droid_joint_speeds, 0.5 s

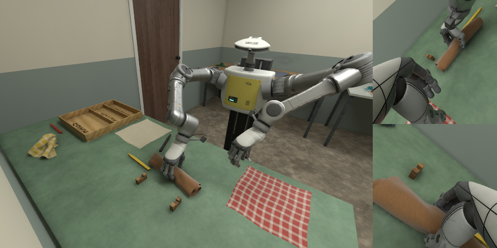R joints 100 27 -111 54 -90 44 -121, 807 -24 841, 0 0 -100, 100 -3 0, 34, tips 15 27 134, 25 78 135, 7 78 136, -12 78 132. L joints 115 68 -124 118 67 -28 61, 665 198 943, 0 0 -100, -89 45 0, 32, tips 15 -27 134, 25 -75 135, 6 -75 136, -11 -75 132. Torso joints 605. Base. Camera 1235 318 1410, -72 -49 -50, -58 82 3

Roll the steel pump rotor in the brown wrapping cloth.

[0.06, 0.04, 0.03, 0.04, 0.03, 0.05, -0.03, 0.81, 0.000, 0.003, -0.001, 0.000, -0.003, -0.001, -0.001, -0.003, 0.000, 0.000, 0.000, 0.000, 0.00, 0.00, 0.00, 0.00, -0.01, 0.00, 0.00, 0.69, 0.000, 0.000, 0.000, 0.000, 0.000, 0.000, 0.000, 0.000, 0.000, 0.000, 0.000, 0.000, 0.001, 0.000, 0.000, 0.000]
